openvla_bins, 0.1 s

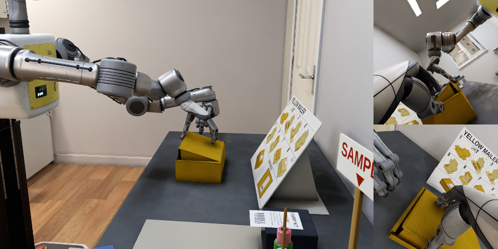R 41 49 1395, -8 96 27, 98 12 -15, 98, tips 9 -5 135, 25 109 135, 7 110 136, -11 110 132. L 57 14 1527, -14 77 -62, 11 63 77, 23, tips 15 -31 135, 25 -71 136, 7 -71 135, -11 -71 131. Base. Camera 1275, -1 -97 -26

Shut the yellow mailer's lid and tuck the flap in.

128 129 129 129 127 133 253 128 127 128 128 128 128 128 128 128 128 128 128 128 128 128 128 128 128 56 128 128 128 128 128 128 128 128 128 128 128 128 128 128 128
